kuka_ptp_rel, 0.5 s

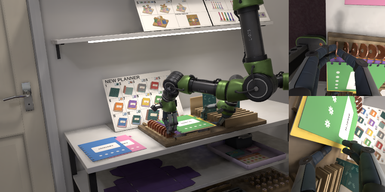R joints -48 -5 95 -4 -72 14, 435 119 838, 69 47 -54, 45 31 84, 26, tips 0 -22 145, 12 21 147, -12 21 146. L joints 31 -17 114 23 -64 143, 386 358 848, 0 0 -100, 100 -4 0, 0, tips 0 7 144, 12 -9 146, -12 -9 146. Torso joints 697. Base. Camera -796 1016 1295, 89 -41 -21, -43 -90 -8

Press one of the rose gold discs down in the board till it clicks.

R: GRIP(26.9)
L: PTP_REL {A1 -0.09, A2 0.08, A3 -0.42, A4 0.02, A5 0.35, A6 -0.06}
L: GRIP(0.2)
L: SET_middle({middle_x 0.0, middle_y 1.0, middle_z -1.2})
